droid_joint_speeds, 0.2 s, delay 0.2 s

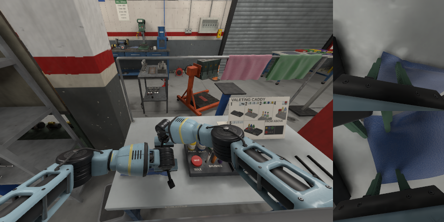R joints 78 0 -103 49 -93 71 -128, 493 -12 815, -8 0 -100, 0 100 0, 39. L joints 67 10 -96 92 46 -80 88, 383 -15 816, 22 0 -98, 0 100 0, 40. Torso joints 516. Base. Camera 98 -5 1454, 79 -4 -61, -5 -100 0

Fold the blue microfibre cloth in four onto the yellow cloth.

[-0.01, -0.02, 0.00, -0.04, 0.01, 0.02, -0.03, 0.68, 0.00, 0.00, 0.01, 0.00, 0.02, 0.01, -0.02, 0.68, 0.000, 0.000, 0.000, 0.00]
